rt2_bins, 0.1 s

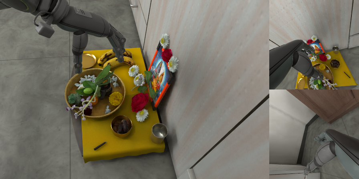R 449 -466 335, 98 13 -12, 9 -94 -34, 114, tips 18 -13 147, 25 124 148, 5 125 149, -15 125 145, -33 123 122. L 513 424 359, 7 -12 -99, -97 -25 -4, 99, tips 18 0 150, 25 -116 150, 5 -117 149, -15 -116 145, -33 -117 125. Camera 502 21 803, 17 56 -81, 98 -17 9

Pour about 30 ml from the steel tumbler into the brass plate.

0 128 128 128 128 128 128 0 128 128 128 128 128 128 128 128 128 128 128 128 128 128 128 139 120 119 124 124 139 31 128 128 128 128 129 128 128 131 128 128 131 128 128 130 129
